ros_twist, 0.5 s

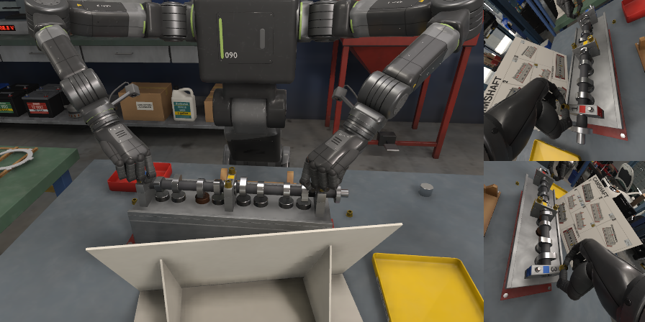R 476 -188 162, 0 0 -100, 49 87 0, 2, tips 18 34 106, 18 58 108, 6 45 63, -10 42 56, -22 41 51. L 473 204 162, 0 0 -100, -52 85 0, 2, tips 18 -34 106, 18 -58 108, 7 -45 62, -10 -42 56, -22 -42 51. Base. Camera 1079 128 582, -86 -13 -50, -13 99 -2

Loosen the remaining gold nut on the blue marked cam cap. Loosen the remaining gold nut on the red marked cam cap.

right_twist: {linear: {x: 0.001, y: 0.003, z: 0.000}, angular: {x: 0.01, y: -0.01, z: 0.99}}
right_gripper: {position: 0.000}
right_thumb: {thumb_x: 0.000, thumb_y: 0.000, thumb_z: 0.000}
right_index: {index_x: 0.000, index_y: 0.000, index_z: 0.000}
right_middle: {middle_x: 0.000, middle_y: 0.000, middle_z: 0.000}
right_ring: {ring_x: 0.000, ring_y: 0.000, ring_z: 0.000}
right_little: {little_x: 0.000, little_y: 0.000, little_z: 0.000}
left_twist: {linear: {x: -0.002, y: 0.002, z: -0.002}, angular: {x: 0.01, y: 0.01, z: 0.97}}
left_gripper: {position: 0.000}
left_thumb: {thumb_x: 0.000, thumb_y: 0.000, thumb_z: 0.000}
left_index: {index_x: 0.000, index_y: 0.000, index_z: 0.000}
left_middle: {middle_x: 0.000, middle_y: 0.000, middle_z: 0.000}
left_ring: {ring_x: 0.000, ring_y: 0.000, ring_z: 0.000}
left_little: {little_x: 0.000, little_y: 0.000, little_z: 0.000}
cmd_vel: {linear: {x: 0.000, y: 0.000}, angular: {z: 0.000}}
